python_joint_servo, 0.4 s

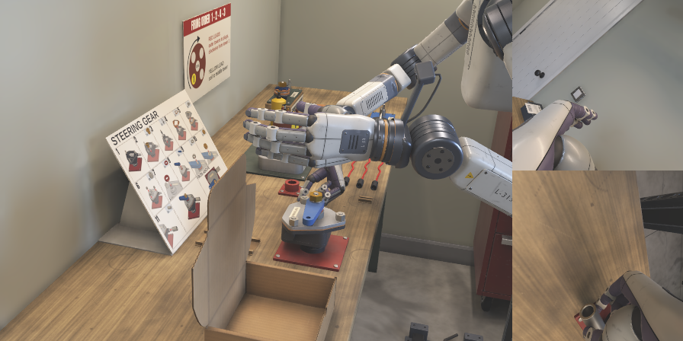R joints 37 36 -77 98 59 -54 -148, 447 -49 62, 57 57 -59, -71 -3 -71, 9, tips 16 29 124, 16 62 126, 6 44 63, -10 42 56, -22 41 51. L joints -33 18 49 135 54 -24 75, 400 467 458, 91 -40 3, -40 -91 -9, 96, tips 15 12 123, 21 -106 124, 4 -106 125, -13 -107 122, -28 -104 102. Torso joints 928. Base. Camera 199 1282 725, 25 -88 -39, -96 -29 2
right.servo_j([0.647, 0.634, -1.336, 1.713, 1.024, -0.934, -2.587])
right.gripper.move(0.009)
right.move_thumb(0.016, 0.029, 0.124)
right.move_index(0.016, 0.062, 0.126)
right.move_middle(0.006, 0.044, 0.063)
right.move_ring(-0.010, 0.042, 0.056)
right.move_little(-0.022, 0.041, 0.051)
left.servo_j([-0.569, 0.319, 0.861, 2.364, 0.947, -0.417, 1.311])
left.gripper.move(0.096)
left.move_thumb(0.015, 0.012, 0.123)
left.move_index(0.021, -0.106, 0.124)
left.move_middle(0.004, -0.106, 0.125)
left.move_ring(-0.013, -0.107, 0.122)
left.move_little(-0.028, -0.104, 0.102)
torso.move(0.928)
base.move(0.000, 0.000, 0.000)

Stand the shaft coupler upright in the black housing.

right.servo_j([0.648, 0.625, -1.337, 1.711, 1.017, -0.938, -2.577])
right.gripper.move(0.000)
right.move_thumb(0.017, 0.050, 0.117)
right.move_index(0.019, 0.041, 0.118)
right.move_middle(0.006, 0.045, 0.063)
right.move_ring(-0.010, 0.043, 0.055)
right.move_little(-0.021, 0.041, 0.051)
left.servo_j([-0.570, 0.320, 0.861, 2.363, 0.949, -0.415, 1.311])
